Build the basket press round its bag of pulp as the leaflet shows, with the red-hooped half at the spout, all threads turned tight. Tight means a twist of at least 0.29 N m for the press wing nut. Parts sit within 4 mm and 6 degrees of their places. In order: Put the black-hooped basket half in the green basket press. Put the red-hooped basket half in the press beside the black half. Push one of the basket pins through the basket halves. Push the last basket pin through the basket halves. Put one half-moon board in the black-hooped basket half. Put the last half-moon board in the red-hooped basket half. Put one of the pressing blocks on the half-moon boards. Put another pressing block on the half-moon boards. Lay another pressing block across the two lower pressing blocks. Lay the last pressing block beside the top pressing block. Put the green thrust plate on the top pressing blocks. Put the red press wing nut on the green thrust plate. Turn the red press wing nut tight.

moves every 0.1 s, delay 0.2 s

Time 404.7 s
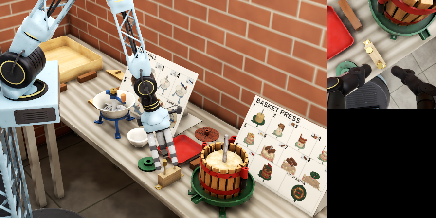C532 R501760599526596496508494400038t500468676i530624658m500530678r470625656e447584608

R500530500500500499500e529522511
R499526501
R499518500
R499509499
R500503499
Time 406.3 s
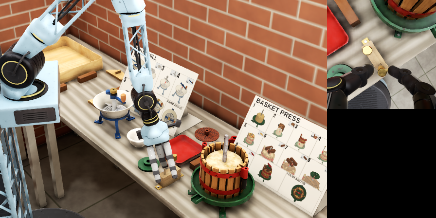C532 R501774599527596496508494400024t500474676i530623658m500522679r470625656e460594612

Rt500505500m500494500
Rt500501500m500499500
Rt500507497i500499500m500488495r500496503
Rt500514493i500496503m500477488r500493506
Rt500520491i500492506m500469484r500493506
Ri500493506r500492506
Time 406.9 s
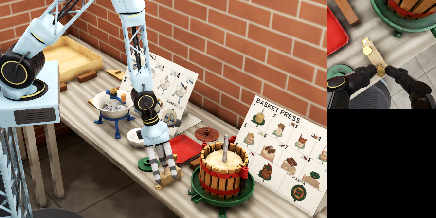C532 R501774599527596496508494400013t500479676i530621660m500516678r470623658e460594612

Rt500519492i500495504r500492506
Ri500497502r500492506
Rr500492505
Rr500492505
Ri500497501r500492505
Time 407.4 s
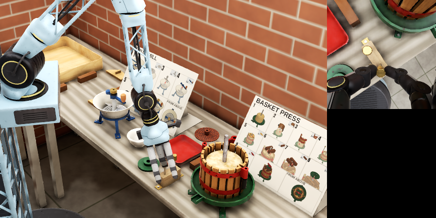C532 R501774599527596496508494400011t500480675i530610669m500515677r470612667e460594612

R500498500i500497502r500492505
R500490500i500496503r500492505
R500479500i500494503r500493504
R500469500i500498501
R501464499i500501499
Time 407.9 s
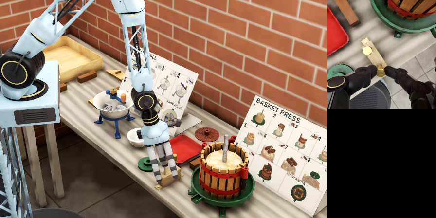C532 R501773599527596496508494400011t500480675i530607671m500515677r470601673e459593612

R506461497500502500500i500498501
R513458493500505500500
R522456489500507500500
R528454485500509501500
R533455482501509501500
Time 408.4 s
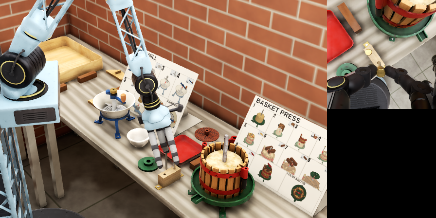C532 R504753597527596495503494400011t500480675i530601674m500515677r470597676e439579607

R535456481501509500500
R538460480500509500500e490496491
R541463480500509500500
R545468479500510500500
R548473478500510499500
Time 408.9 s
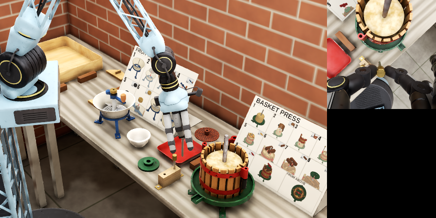C532 R521731588525596491487494401011t500480675i530600674m500515677r470597676e431575603

R551480478500510499500
R553486479499510499500
R554492478499511500500
R554496478499511500500
R551501479500511499500e536528494
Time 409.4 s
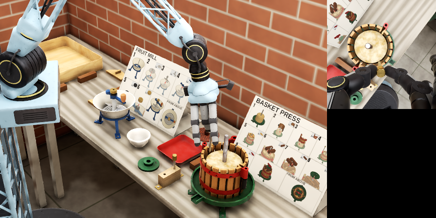C532 R546720577523596487470494405011t500480675i530600674m500515677r470597676e443582601

R547506480500511499500e534529494
R537509484499509499500e530526496
R528511489499507499500
R516513495499504498500
R506514497
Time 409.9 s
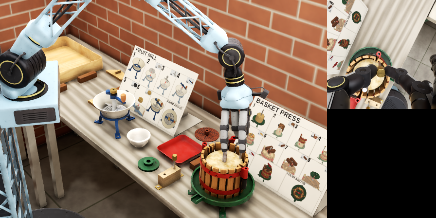C532 R569722567520597483454494412011t500480675i530600674m500515677r470597676e459596599

R500510499
hold
hold
hold
hold
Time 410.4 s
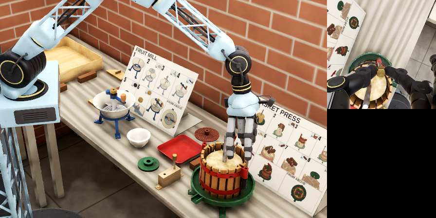C532 R571726566521596482451494413011t500480675i530600674m500515677r470597676e461598599

R500503499501500501500
R501506498502500502500
R501509498
R500508499
R499507500
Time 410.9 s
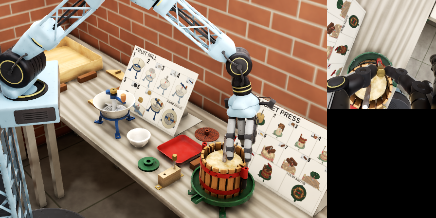C532 R572728565519597484451495413011t500480675i530600674m500515677r470597676e463600597

R500505500
R500504499
R500501500
hold
hold
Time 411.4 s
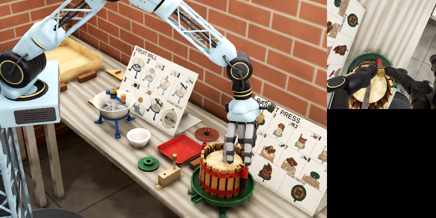C532 R571731565519597484452495413011t500480675i530600674m500515677r470597676e464601597

hold
R500508500
R500515500
R500519500
R500516500
R499512500
